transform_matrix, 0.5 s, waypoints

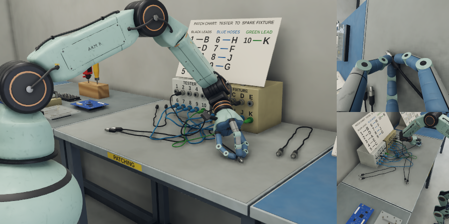R 453 -281 17, -44 -65 -62, 35 51 -79, 9, tips 0 -11 147, 12 4 145, -12 4 145. Base. Camera -370 -846 415, 67 69 -26, 71 -70 -4
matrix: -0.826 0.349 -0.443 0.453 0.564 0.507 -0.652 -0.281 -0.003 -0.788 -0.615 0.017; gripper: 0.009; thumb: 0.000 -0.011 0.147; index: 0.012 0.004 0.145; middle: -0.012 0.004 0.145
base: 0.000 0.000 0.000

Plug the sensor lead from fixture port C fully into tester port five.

matrix: -0.826 0.350 -0.442 0.454 0.564 0.509 -0.651 -0.278 -0.003 -0.787 -0.617 0.052; gripper: 0.000; thumb: 0.000 -0.017 0.145; index: 0.000 0.003 0.140; middle: -0.001 0.002 0.139
